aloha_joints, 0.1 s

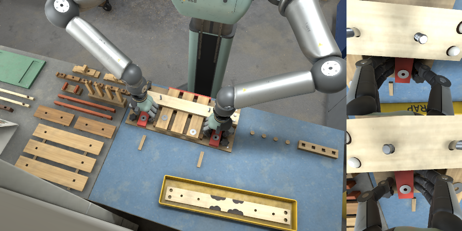R joints 93 34 -124 112 -59 -8 73, 438 -176 25, -1 0 -100, -2 100 0, 47, tips 0 -33 144, 23 32 147, 0 31 146, -23 32 147. L joints 89 32 -117 111 -64 -11 76, 438 150 25, 0 1 -100, 1 100 1, 47, tips 0 33 145, 23 -31 147, 0 -32 146, -23 -31 147. Torso joints 840. Base. Camera 898 126 1064, -42 -15 -90, -29 96 -3
[1.548, 0.555, -2.042, 1.930, -1.126, -0.191, 1.325, 0.37, 0.000, 0.033, 0.145, 0.023, -0.031, 0.147, 0.000, -0.032, 0.146, -0.023, -0.031, 0.147, 1.632, 0.595, -2.162, 1.948, -1.030, -0.141, 1.277, 0.37, 0.000, -0.033, 0.144, 0.023, 0.032, 0.147, 0.000, 0.031, 0.146, -0.023, 0.032, 0.147, 0.840, 0.000, 0.000, 0.000]

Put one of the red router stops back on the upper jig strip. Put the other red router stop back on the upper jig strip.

[1.548, 0.555, -2.042, 1.930, -1.125, -0.191, 1.324, 0.30, 0.000, 0.030, 0.145, 0.023, -0.027, 0.147, 0.000, -0.027, 0.146, -0.023, -0.027, 0.147, 1.632, 0.595, -2.162, 1.948, -1.029, -0.141, 1.277, 0.30, 0.000, -0.030, 0.145, 0.023, 0.027, 0.147, 0.000, 0.027, 0.146, -0.023, 0.026, 0.147, 0.840, 0.000, 0.000, 0.000]
